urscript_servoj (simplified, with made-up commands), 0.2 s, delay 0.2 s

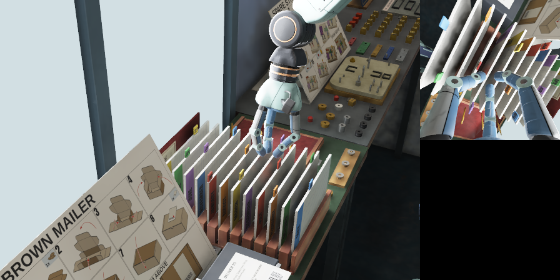R joints -30 17 118 27 37 -7, 331 291 185, -9 33 -94, 97 26 0, 19, tips 0 -17 147, 15 9 146, -15 9 147. Torso joints 289. Base. Camera -257 1131 894, 55 -62 -56, -74 -67 0
servoj([-0.5242, 0.2926, 2.0594, 0.4662, 0.6443, -0.1157])
rq_move(221)
set_thumb([0.000, -0.017, 0.147])
set_index([0.015, 0.009, 0.146])
set_middle([-0.015, 0.009, 0.147])
set_torso([0.289])
set_base([0.000, 0.000, 0.0000])

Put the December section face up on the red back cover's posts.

servoj([-0.5226, 0.3352, 2.0745, 0.5045, 0.5910, -0.1556])
rq_move(224)
set_thumb([0.000, -0.015, 0.147])
set_index([0.013, 0.008, 0.146])
set_middle([-0.013, 0.007, 0.147])
